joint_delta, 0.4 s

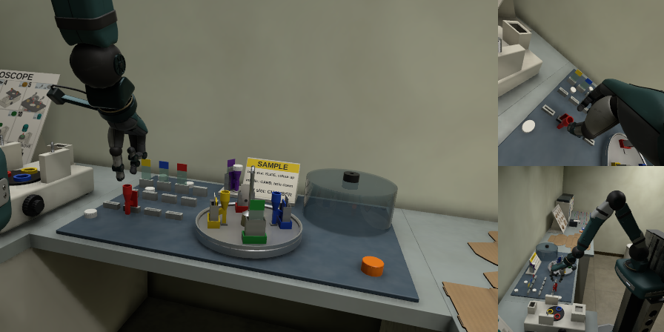R joints 16 30 130 -17 6, 523 -114 102, 2 5 -100, 94 -35 0, 17, tips 15 24 125, 15 69 125, 6 44 74. Torso joints 728. Base. Camera -186 -270 313, 96 -12 -26, -10 -99 7

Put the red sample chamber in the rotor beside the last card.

R500542493465500501t500500500i500500500m501500500
